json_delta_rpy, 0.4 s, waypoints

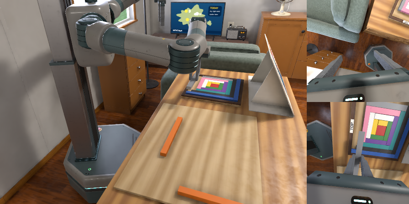R 541 -179 115, -1 -1 -100, 89 -45 0, 21. L 433 360 293, 0 0 -100, 0 -100 0, 128. Base. Camera 276 -1203 595, 5 86 -51, 100 -7 -3

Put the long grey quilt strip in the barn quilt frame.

{"right": {"position": {"x": 44.1, "y": 135.5, "z": -7.2}, "rotation": {"roll": 0.3, "pitch": -0.4, "yaw": 0.6}, "grip": 0.14}, "left": {"position": {"x": 0.0, "y": 0.7, "z": -0.1}, "rotation": {"roll": -0.1, "pitch": -0.1, "yaw": 0.0}}, "base": {"forward": 0.1, "left": 0.0, "turn_left": 0.0}}
